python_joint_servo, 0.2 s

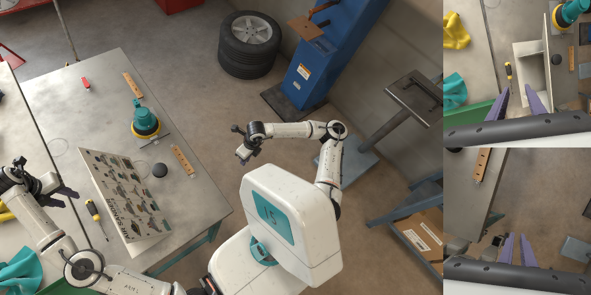R joints 92 56 -87 118 -87 94 -130, 399 -233 128, 0 0 -100, 21 -98 0, 16. L joints 109 38 -97 29 -74 107 -7, 572 429 265, -1 -21 -98, -1 -98 21, 43. Torso joints 396. Base. Camera 97 213 1203, 34 -33 -88, -57 -82 8
right.servo_j([1.602, 0.974, -1.518, 2.053, -1.518, 1.635, -2.273])
right.gripper.move(0.016)
left.servo_j([1.895, 0.670, -1.693, 0.514, -1.295, 1.871, -0.119])
left.gripper.move(0.043)
torso.move(0.396)
base.move(0.000, 0.000, 0.000)

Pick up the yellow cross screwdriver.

right.servo_j([1.602, 0.975, -1.518, 2.053, -1.518, 1.634, -2.275])
left.servo_j([1.795, 0.744, -1.683, 0.638, -1.293, 1.749, -0.084])
